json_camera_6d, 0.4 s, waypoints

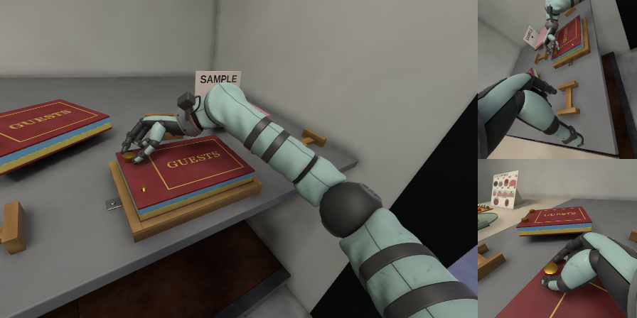R -209 -11 417, -58 80 -18, -76 -45 47, 17, tips 13 19 105, 13 60 106, 6 36 62. L -359 57 86, -15 82 55, -33 48 -81, 53, tips 13 6 105, 13 -85 105, 5 -36 63. Base. Head -22 12. Camera 320, 15 -82 -55
{"right": {"position": [-0.209, -0.011, 0.417], "rotation": [-0.295, -0.406, -0.865, -0.762, -0.447, 0.469], "gripper": 0.017, "thumb": [0.013, 0.019, 0.105], "index": [0.013, 0.060, 0.106], "middle": [0.006, 0.036, 0.062]}, "left": {"position": [-0.359, 0.057, 0.086], "rotation": [0.932, 0.301, -0.201, -0.330, 0.482, -0.812], "gripper": 0.053, "thumb": [0.013, 0.006, 0.105], "index": [0.013, -0.085, 0.105], "middle": [0.005, -0.036, 0.063]}, "base": [0.000, 0.000, 0.000], "head": [-0.381, 0.211]}

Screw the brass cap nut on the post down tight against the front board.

{"right": {"position": [-0.211, -0.008, 0.417], "rotation": [-0.295, -0.408, -0.864, -0.762, -0.446, 0.470], "gripper": 0.000, "thumb": [0.013, 0.027, 0.104], "index": [0.013, 0.047, 0.105], "middle": [0.006, 0.036, 0.061]}, "left": {"position": [-0.359, 0.057, 0.086], "rotation": [0.932, 0.301, -0.201, -0.330, 0.481, -0.812], "gripper": 0.054, "thumb": [0.013, 0.006, 0.105], "index": [0.013, -0.085, 0.105], "middle": [0.005, -0.037, 0.062]}, "base": [0.000, 0.000, 0.000], "head": [-0.381, 0.211]}
